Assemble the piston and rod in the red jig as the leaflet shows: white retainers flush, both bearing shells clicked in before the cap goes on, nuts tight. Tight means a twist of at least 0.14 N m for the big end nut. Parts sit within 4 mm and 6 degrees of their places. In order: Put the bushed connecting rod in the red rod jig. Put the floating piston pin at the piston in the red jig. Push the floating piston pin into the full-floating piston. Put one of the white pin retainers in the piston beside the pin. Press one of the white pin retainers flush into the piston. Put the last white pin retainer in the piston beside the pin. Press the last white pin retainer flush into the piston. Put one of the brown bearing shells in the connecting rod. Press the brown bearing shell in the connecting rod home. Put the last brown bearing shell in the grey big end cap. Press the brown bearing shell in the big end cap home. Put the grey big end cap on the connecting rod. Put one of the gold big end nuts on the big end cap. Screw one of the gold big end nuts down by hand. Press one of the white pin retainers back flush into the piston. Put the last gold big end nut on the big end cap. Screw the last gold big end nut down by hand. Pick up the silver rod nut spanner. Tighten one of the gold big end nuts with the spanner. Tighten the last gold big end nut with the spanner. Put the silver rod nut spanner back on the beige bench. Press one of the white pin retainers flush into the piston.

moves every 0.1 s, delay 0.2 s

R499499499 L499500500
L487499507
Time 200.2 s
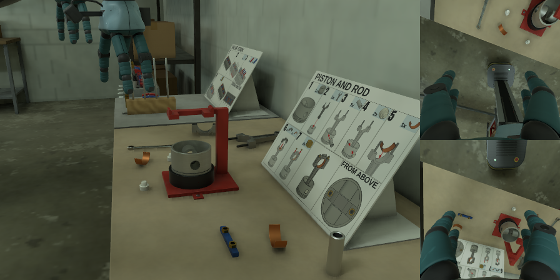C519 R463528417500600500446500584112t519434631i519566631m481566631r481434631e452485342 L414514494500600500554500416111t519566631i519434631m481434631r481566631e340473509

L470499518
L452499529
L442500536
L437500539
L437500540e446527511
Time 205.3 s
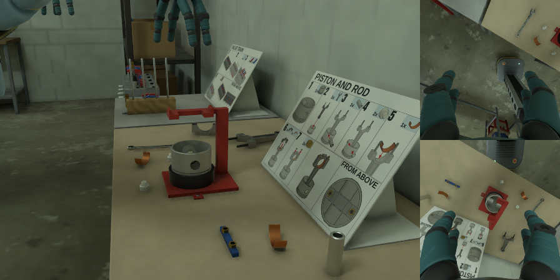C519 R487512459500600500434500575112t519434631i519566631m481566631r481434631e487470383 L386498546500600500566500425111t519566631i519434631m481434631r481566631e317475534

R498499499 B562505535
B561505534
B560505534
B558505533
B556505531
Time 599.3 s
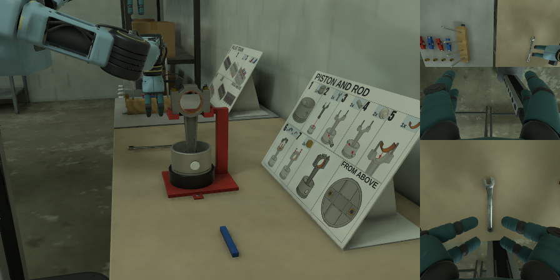C519 R456577531500600500518500402031t519476609i519523609m481523609r481477609e454521455 L432498600500600500523500403111t519566631i519434631m481434631r481566631e367475621

Rt500469521i500533521m500533521r500466521
Rt500465515i500534516m500534516r500466516
Ri500528507m500528507r500472507
Rt500486500m500516501
hold
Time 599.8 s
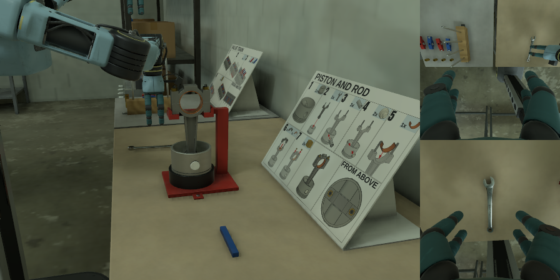C519 R456577531500600500518500402103t519439631i519559631m481558631r481442631e454521455 L432498600500600500523500403111t519566631i519434631m481434631r481566631e367475621

hold
R501491498500490502500t500505500i500493500m500494500r500506500
R504480496500479503500t500513500i500487500m500487500r500512500
R507465493498464505500t500513500
R510453491497452507500t500512500i500489500m500489500r500511500
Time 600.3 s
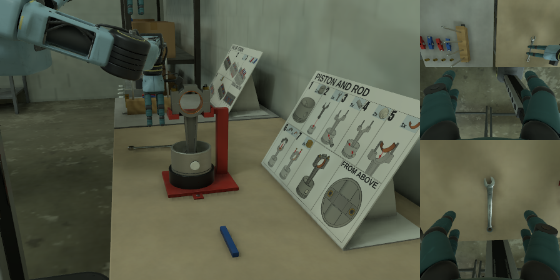C519 R456576531499600500523500403109t519437631i519563631m481563631r481437632e454521455 L432498600500600500523500403111t519566631i519434631m481434631r481566631e367475621

R512444490495443507500t500512500i500488500m500489500r500511500
R512441490493439507500t500512500i500488500m500488500r500511500e507459513
R512439490492437506500t500512500i500488500m500488500r500511500e506447515
R511439489491436505500t500512500i500488500m500489500r500511500e503434514 Le501500500
R511439489490436504500t500512500i500488500m500488500r500511500e498425513
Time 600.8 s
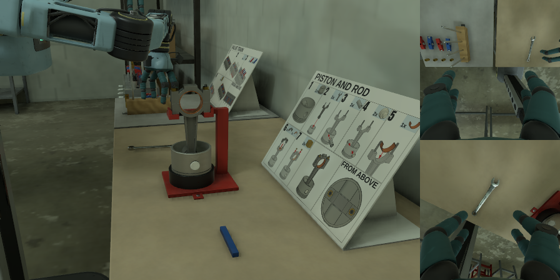C519 R461558528494599492578500437071t519457631i519545631m481545631r481454632e457511456 L433498600500600500523500403111t519566631i519434631m481434631r481566631e367475621

R511439489490437502500t500512500i500488500m500488500r500511500e493425511
R511439488490437501500t500505500i500490500m500488500r500511500e488428508
R511438488490437499500t500504500i500495500m500495500r500505500e486436503
R511439488490437497500t500502500i500496500m500495500r500506500e484441496
R510441488490439495500t500504500i500495499m500495499r500505499e485451490
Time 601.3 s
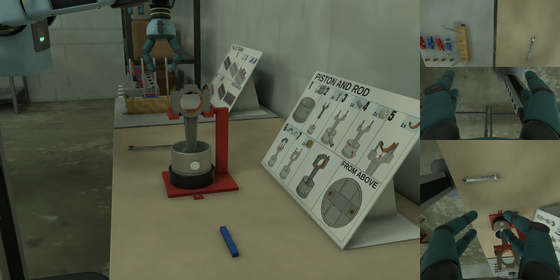C519 R466533524507597477597500526040t519472631i519528631m481528631r481470632e455480460 L432498600500600500523500403111t519566631i519434631m481434631r481566631e367476621

R509449489492446495500t500512497i500482495m500482495r500518495e488463487
R507459490494457496500t500501500i500499500m500499500r500502500
R504473493496472497500t500497500r500499500
hold
R500494498
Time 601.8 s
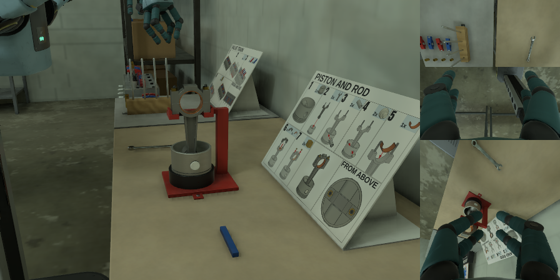C519 R470515521527594479562500579024t519479630i519519630m481520630r481479630e451467456 L432498600500600500523500403111t519566631i519434631m481434631r481566631e367475621

hold
hold
hold
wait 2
R499500498
hold
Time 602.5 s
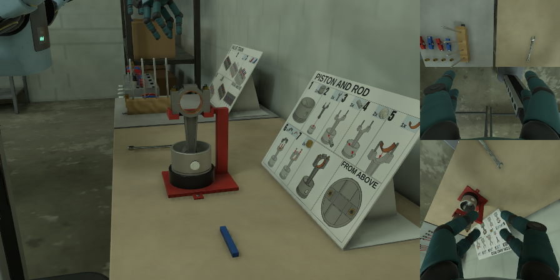C519 R470512520530593480555500584036t519474631i519526631m481526631r481474631e451465455 L432498600500600500523500403111t519566631i519434631m481434631r481566631e367475621

R499500498
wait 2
B500497500
B500489500
B500476500
B500463500
B500452500
B500444500
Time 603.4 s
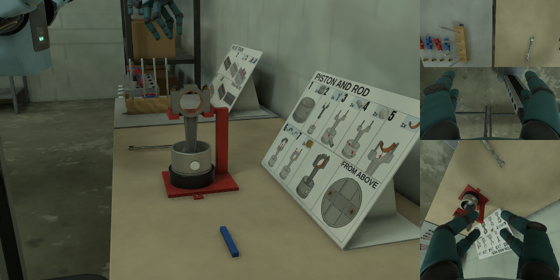C519 R471513517530593479555501584036t519474631i519526631m481526631r481474631e452465450 L433499597500600499523499403111t519566631i519434631m481434631r481566631e368475617

B500438501
B500434501
B500433501
B500434500
B500439500
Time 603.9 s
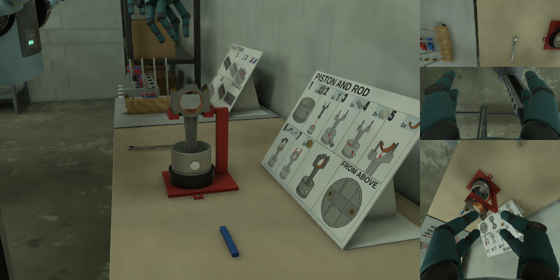C519 R478513487530593480555500584036t519474631i519526631m481526631r481474631e459465421 L440498567500600500523500403111t519566631i519434631m481434631r481566631e374475588

B500445500
B500455500
B500465500
B500478500
hold
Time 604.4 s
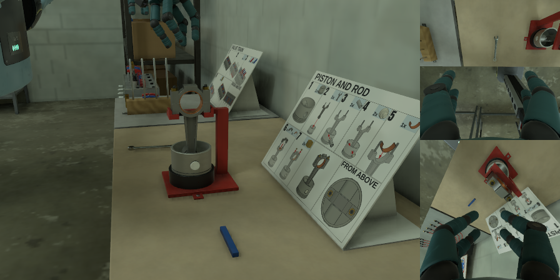C519 R486513455530593480555500584036t519474631i519526631m481526631r481474631e467465389 L448498535500600500523500403111t519566631i519434631m481434631r481566631e382476556

hold
hold
hold
hold
hold
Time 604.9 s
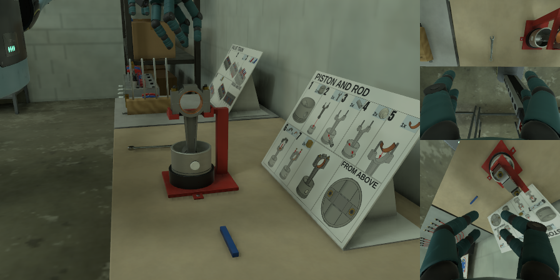C519 R486513453530593480555501584036t519474631i519526631m481526631r481474631e467465387 L448498534500600500523500403111t519566631i519434631m481434631r481566631e382476554

hold
hold
hold
hold
hold
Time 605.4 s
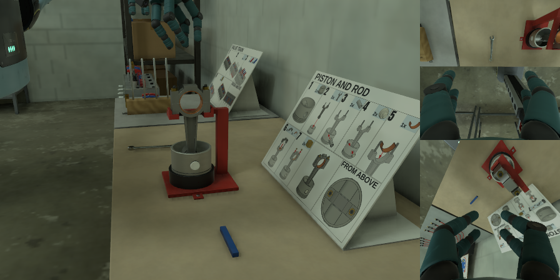C519 R486513452530593480555500584036t519474631i519526631m481526631r481474631e467465387 L448498532500600500523500403111t519566631i519434631m481434631r481566631e382475554

hold
R493508494500491499500
R485519491499481497500
R474534485498467495500
R465546479498456494500
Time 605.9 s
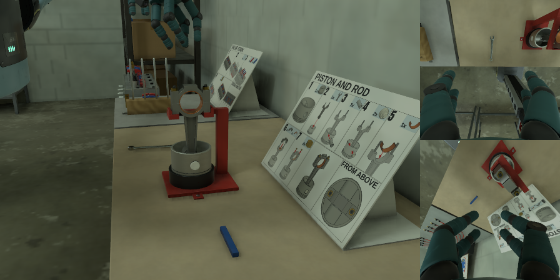C519 R486513452530593480553500585036t519474631i519526631m481526631r481474631e467465386 L448498533500600500523500403111t519566631i519434631m481434631r481566631e382475554

R460554475498448493500e509514457
R460557474499444492500
R466559475500442492500
R474559477502442493500
R487559480503442494500e499534436
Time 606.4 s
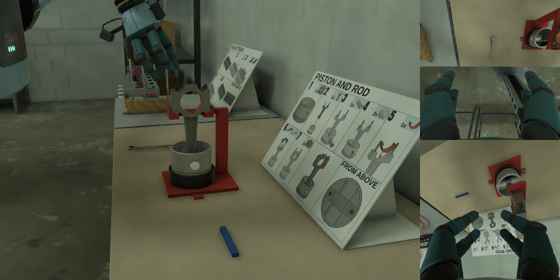C519 R474532445546589503493500600036t519474631i519526631m481526631r481474631e471471369 L448498533500600500523500403111t519566631i519434631m481434631r481566631e382476554

R500558483504442494500e492537430
R516558487506442494500e484536431
R530557490507443495500e482528443
R540553492507448496500e485522460
R544547494507453497500e493511482
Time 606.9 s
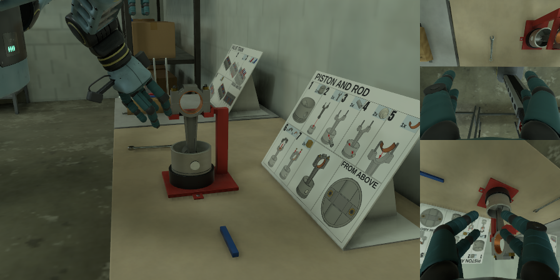C519 R472553440538584537430500572036t519474631i519526631m481526631r481474631e470482350 L448498533500600500523500403111t519566631i519434631m481434631r481566631e382476554

R546541496507460497500e502504502
R546533498507467497500e506513508
R545528500507472497500e505534503
R541525500506474498500e503553502
R536527502506475499500
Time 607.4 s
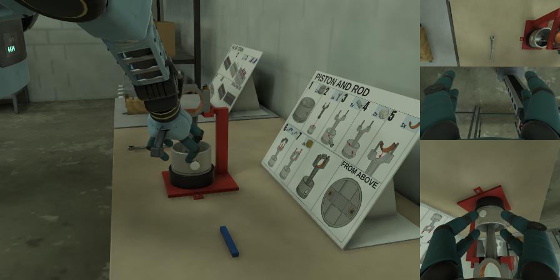C519 R485572439508580560401498516036t519474631i519526631m481526631r481474631e468488342 L448498533500600500523500403111t519566631i519434631m481434631r481566631e382476554

R530531507506475500500
R523532512506479500500
R513527515
R505519513
R500510508501498500500
